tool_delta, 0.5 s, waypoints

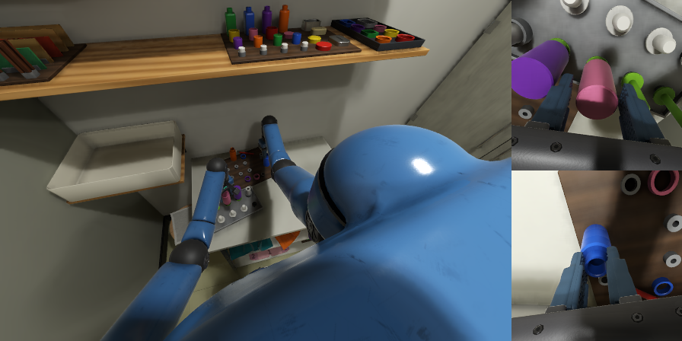R 66 739 687, 0 100 0, -89 0 -45, 25. L -148 735 413, 0 100 1, -75 1 -66, 53. Base. Head -38 52. Camera 1638, 0 79 61, 100 0 0

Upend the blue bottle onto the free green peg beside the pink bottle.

R512523455483490502492 L498502439508504499500 B500500500
